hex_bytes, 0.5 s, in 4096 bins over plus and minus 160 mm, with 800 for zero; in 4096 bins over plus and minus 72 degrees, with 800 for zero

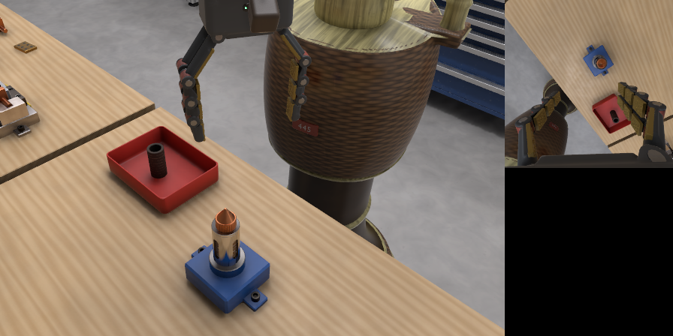R -4 339 484, 1 100 0, -97 0 -26, 110. Camera 591, 1 66 75, 100 -1 0

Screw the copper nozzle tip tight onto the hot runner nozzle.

done
